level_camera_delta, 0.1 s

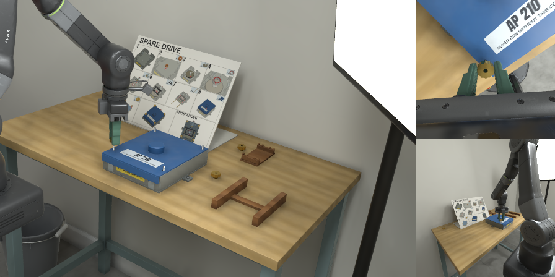R -203 625 1350, 0 100 0, 36 0 -93, 25. Base. Camera 716, 4 41 91, 100 -9 0

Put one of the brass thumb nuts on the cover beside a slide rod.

R499502500501500501475 B500500500
